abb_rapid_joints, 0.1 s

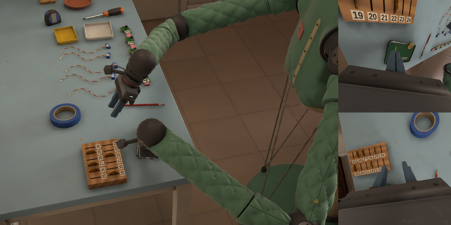R joints 65 13 -66 97 -141 96 59, 831 142 135, 49 8 -87, 17 -99 0, 40. L joints 36 51 -32 110 -95 82 39, 736 270 77, 11 -56 -82, -5 -83 56, 1. Torso joints 644. Camera 755 1420 1247, -7 -75 -66, -100 8 1
T_ROB_R: MoveAbsJ [65.5,12.7,-65.6,97.2,-140.7,95.6,59.1], vmax, fine, tool0;
T_ROB_R: g_MoveTo 39.8;
T_ROB_L: MoveAbsJ [36.5,51.0,-32.3,110.1,-94.8,82.0,39.3], vmax, fine, tool0;
T_ROB_L: g_MoveTo 0.7;
Set_torso [643.9];

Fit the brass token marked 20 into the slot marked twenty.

T_ROB_L: MoveAbsJ [39.6,51.1,-35.3,111.3,-104.0,83.3,43.8], vmax, fine, tool0;
T_ROB_L: g_MoveTo 0.0;
